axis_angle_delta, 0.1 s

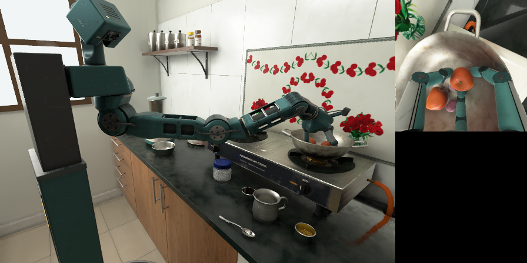R 655 -492 218, 40 -31 -86, -90 7 -44, 39, tips 0 -26 152, 25 15 152, -24 14 151. Base. Camera -182 -695 503, 64 71 -30, 74 -67 0

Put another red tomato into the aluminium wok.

position: -0.1 0.0 -0.3; rotation: 0.58 0.81 0.09 0.4; gripper: 2.5; thumb: 0.0 0.1 0.0; index: -0.1 -0.1 0.0; middle: 0.1 -0.1 0.0
base: 0.0 0.0 0.0
